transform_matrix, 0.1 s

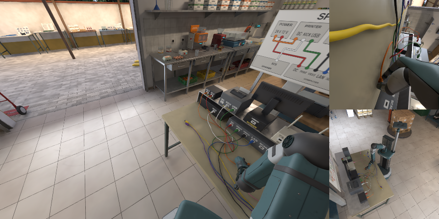R 549 -80 12, 56 -63 -54, 74 67 0, 0, tips 15 36 124, 17 56 125, 6 39 69. Base. Head 32 42. Camera 10 218 766, 63 40 -67, 54 -84 0
matrix: -0.365 0.744 0.560 0.549 0.400 0.668 -0.627 -0.080 -0.841 -0.005 -0.542 0.012; gripper: 0.000; thumb: 0.015 0.036 0.124; index: 0.017 0.056 0.125; middle: 0.006 0.039 0.069
base: 0.000 0.000 0.000
head: 0.565 0.734

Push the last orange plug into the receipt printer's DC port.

matrix: -0.366 0.744 0.559 0.549 0.402 0.668 -0.626 -0.080 -0.840 -0.005 -0.543 0.017; thumb: 0.019 0.059 0.114; index: 0.020 0.034 0.115; middle: 0.006 0.039 0.070
